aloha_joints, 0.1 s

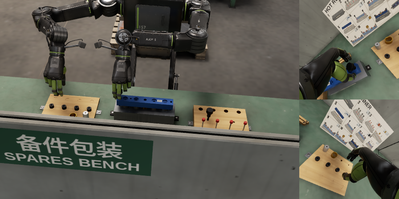R joints 66 70 -55 109 65 -74 36, 505 -350 928, 0 0 -100, 100 1 0, 50, tips 15 14 124, 24 79 125, 6 80 125, -10 40 66, -21 39 59. L joints 95 -1 -87 83 59 -91 83, 506 -104 939, -3 3 -100, -100 -1 3, 49, tips 15 -15 124, 23 -78 125, 6 -79 125, -10 -41 65, -21 -38 59. Torso joints 333. Base. Camera 1545 74 1869, -73 -3 -68, -8 100 4
[1.663, -0.015, -1.524, 1.451, 1.035, -1.589, 1.447, 0.51, 0.015, -0.015, 0.124, 0.023, -0.078, 0.125, 0.006, -0.079, 0.125, -0.010, -0.041, 0.065, -0.021, -0.038, 0.059, 1.154, 1.229, -0.953, 1.902, 1.139, -1.291, 0.622, 0.53, 0.015, 0.014, 0.124, 0.024, 0.079, 0.125, 0.006, 0.080, 0.125, -0.010, 0.040, 0.066, -0.021, 0.039, 0.059, 0.333, 0.000, 0.000, 0.000]

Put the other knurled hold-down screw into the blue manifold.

[1.676, -0.018, -1.511, 1.443, 1.046, -1.599, 1.436, 0.50, 0.015, -0.014, 0.124, 0.023, -0.078, 0.125, 0.006, -0.079, 0.125, -0.010, -0.040, 0.066, -0.021, -0.039, 0.059, 1.155, 1.229, -0.952, 1.903, 1.139, -1.291, 0.622, 0.53, 0.015, 0.014, 0.124, 0.024, 0.080, 0.125, 0.006, 0.080, 0.125, -0.010, 0.040, 0.066, -0.021, 0.040, 0.058, 0.333, 0.000, 0.000, 0.000]
